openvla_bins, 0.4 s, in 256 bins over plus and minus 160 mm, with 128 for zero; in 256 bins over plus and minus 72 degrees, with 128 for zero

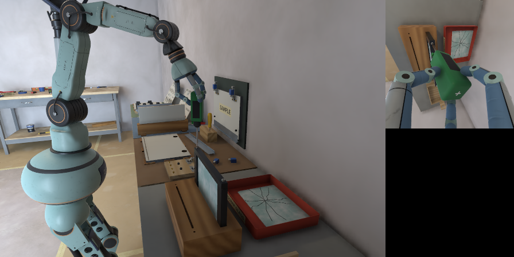R 13 -106 829, 41 89 18, 88 -33 -34, 43, tips 0 -27 145, 25 16 146, -26 19 146. Base. Camera 1374, -2 -95 -30

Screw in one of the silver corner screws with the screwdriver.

128 129 129 128 128 128 50 128 128 128 128 129 128 129 127 126 128 128 128
